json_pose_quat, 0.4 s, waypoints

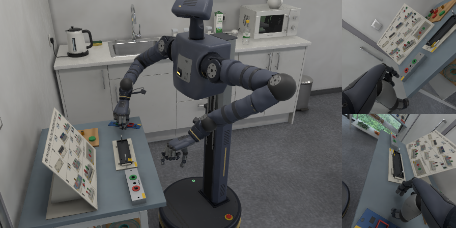R 380 -185 46, 0 0 -100, 68 73 0, 40, tips 15 19 124, 24 75 125, 6 75 125, -10 41 66, -21 39 59. L 378 329 122, 31 10 -94, -90 36 -26, 43, tips 15 -7 124, 15 -86 125, 6 -43 75, -10 -40 66, -21 -39 60. Base. Camera 873 1213 897, -43 -77 -48, -87 50 -2
{"right": {"position": [0.380, -0.185, 0.046], "rotation": [0.001, 0.364, 0.931, 0.001], "gripper": 0.040, "thumb": [0.015, 0.019, 0.124], "index": [0.024, 0.075, 0.125], "middle": [0.006, 0.075, 0.125], "ring": [-0.010, 0.041, 0.066], "little": [-0.021, 0.039, 0.059]}, "left": {"position": [0.378, 0.329, 0.122], "rotation": [0.160, -0.565, 0.808, -0.049], "gripper": 0.043, "thumb": [0.015, -0.007, 0.124], "index": [0.015, -0.086, 0.125], "middle": [0.006, -0.043, 0.075], "ring": [-0.010, -0.040, 0.066], "little": [-0.021, -0.039, 0.060]}, "base": [0.000, 0.000, 0.000]}

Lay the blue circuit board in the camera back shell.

{"right": {"position": [0.367, -0.198, 0.050], "gripper": 0.043, "thumb": [0.015, 0.018, 0.124], "index": [0.023, 0.076, 0.125], "middle": [0.006, 0.076, 0.125], "ring": [-0.010, 0.040, 0.066], "little": [-0.021, 0.039, 0.060]}, "left": {"position": [0.379, 0.329, 0.122], "rotation": [0.160, -0.566, 0.808, -0.048]}}
